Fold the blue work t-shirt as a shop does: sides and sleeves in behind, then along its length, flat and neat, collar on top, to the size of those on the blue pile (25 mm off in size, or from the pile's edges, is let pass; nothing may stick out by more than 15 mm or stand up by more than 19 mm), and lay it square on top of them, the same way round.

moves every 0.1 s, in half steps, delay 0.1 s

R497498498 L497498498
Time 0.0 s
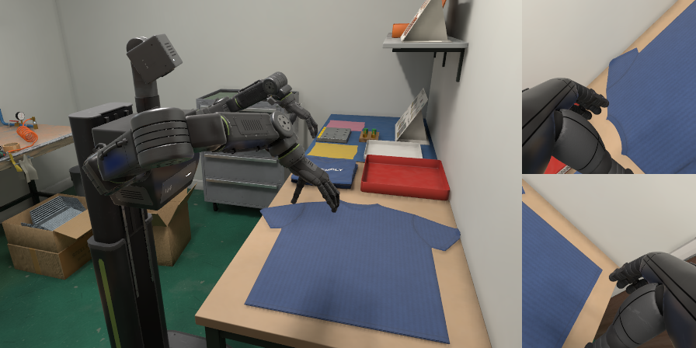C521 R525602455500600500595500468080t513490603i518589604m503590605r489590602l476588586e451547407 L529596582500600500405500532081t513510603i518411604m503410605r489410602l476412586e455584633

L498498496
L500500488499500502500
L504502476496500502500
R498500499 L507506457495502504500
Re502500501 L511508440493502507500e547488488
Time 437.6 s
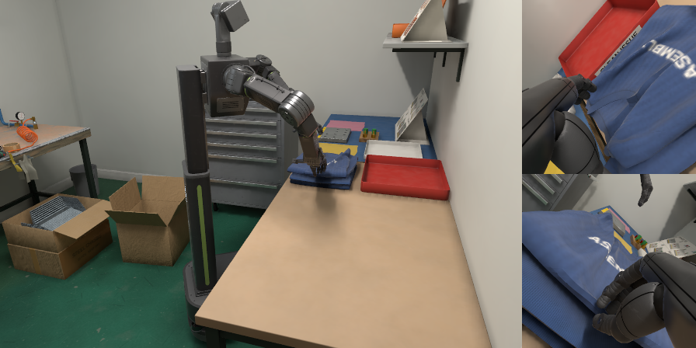C521 R554658645510594531530467590007t512529604i518549605m503550605r489551602l476551592e523569566 L552635717500600500410501544081t512531589i517390589m503390591r490389588l474394569e496557785

R501470503t500493500i500507500m500507500r500507500l501507500
R501464503494500501500t500498500i500502500m500501500r500502500l500502500
R501460503494500501500t500493500i500507500m500506500r500507500l500507500
R501458503493500503500t500499500i500502500m500501500r500501500l500501500
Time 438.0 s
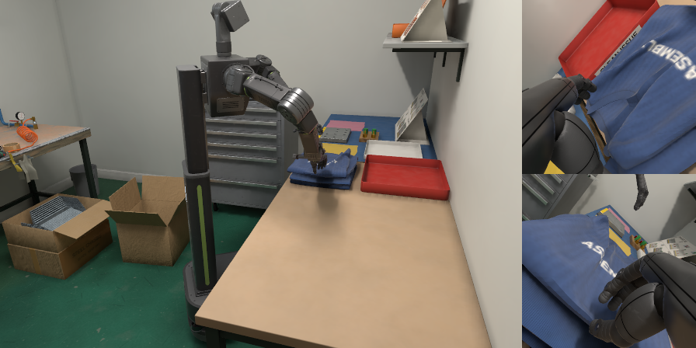C521 R554654645510595529530469590019t512524605i518555605m503555605r489556602l477557592e522566565 L552635717500600500410501544081t512531589i517390589m503390591r490389588l474394569e496557785

R502456504t500494500i500506500m500506500r500506500l500506500
R501456503494500501500t500499500i500501500m500501500r500501500l500501500
R501456503494500501500t500493500i500506500m500506500r500506500l500506500
R501458503494500501500t500499500i500501500m500501500r500501500l500501500
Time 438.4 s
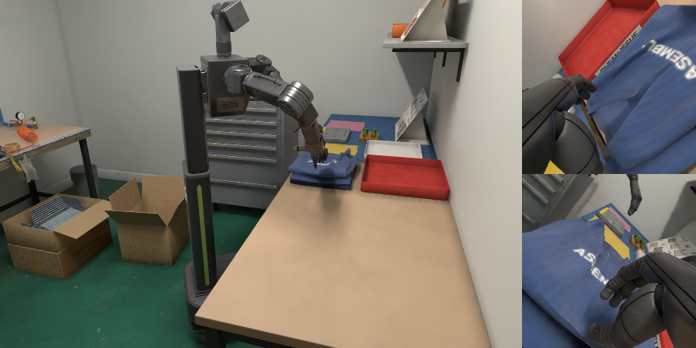C521 R555647645509596526531472591028t512519605i518560605m503560605r489560602l477562592e522561563 L552635717500600500410500544081t512531589i517390589m503390591r490389588l474394569e496557785

R499464504496500502500t500494500i500506500m500506500r500506500l500506500
R499470504496500502500t500494500i500506500m500506500r500505500l500506500
R499480502i500505500r500505500
hold
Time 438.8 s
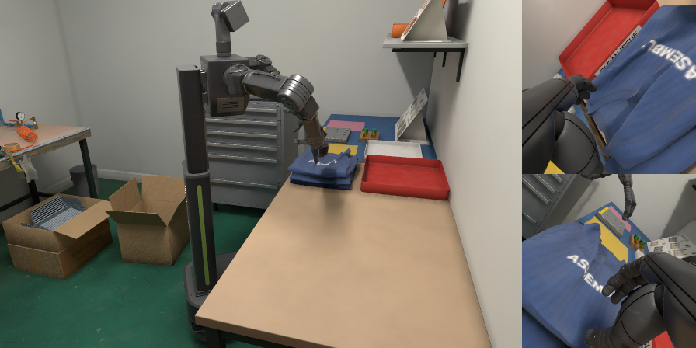C521 R555641646508597524531475592041t512513605i518566606m503566606r489566602l476569592e522556563 L552635717500600500410501544081t512531589i517390589m503390591r490389588l474394569e496557785

hold
hold
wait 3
R498498503
hold
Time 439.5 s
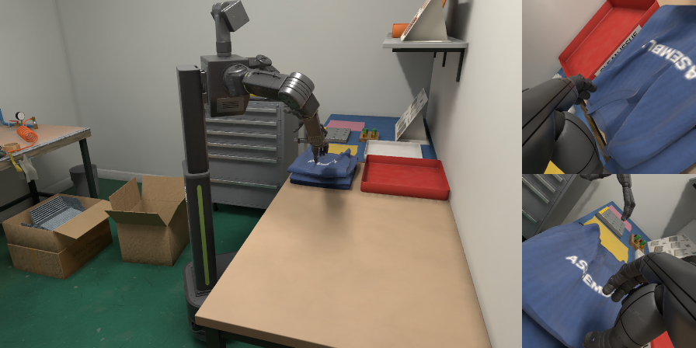C521 R555640645507597523531475592044t512511605i518567605m503568606r489568602l476570592e523554564 L552635717500600500410501544081t512531589i517390589m503390591r490389588l474394569e496557785

hold
hold
hold
B503501501
B511505505
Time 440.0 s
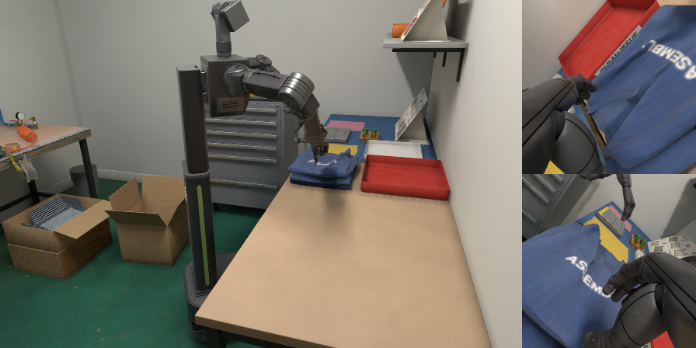C521 R555640646507597523531475592044t512511605i518567605m503568606r489568602l476570592e523554564 L552635717500600500410501544081t512531589i517390589m503390591r490389588l474394569e496557785

B523511511
B535517516
R505502511 B544522520
B548524522
